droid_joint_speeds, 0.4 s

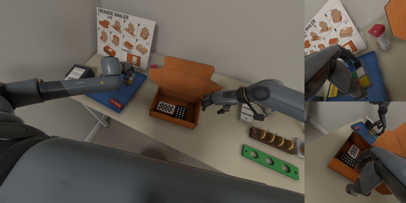R joints 33 86 -54 126 102 -43 -46, 432 -208 134, 0 0 -100, 16 99 0, 52, tips 16 13 124, 27 81 125, 6 82 125, -16 81 121. L joints 29 70 -59 116 21 -55 74, 558 245 112, 3 1 -100, -100 -5 -3, 81, tips 16 3 123, 28 -94 125, 6 -94 124, -13 -41 58. Torso joints 734. Base. Camera 115 14 671, 49 10 -87, 21 -98 0

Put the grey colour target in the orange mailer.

[0.00, 0.00, 0.00, 0.00, 0.00, 0.00, 0.00, 0.46, 0.000, 0.000, 0.000, 0.000, 0.000, 0.000, 0.000, 0.000, 0.000, 0.000, 0.000, 0.000, -0.07, 0.19, -0.09, 0.38, 0.00, 0.28, -0.41, 0.31, 0.000, 0.000, 0.000, 0.000, 0.000, 0.000, 0.000, 0.000, 0.000, 0.000, 0.000, 0.000, 0.000, 0.000, 0.000, 0.000]
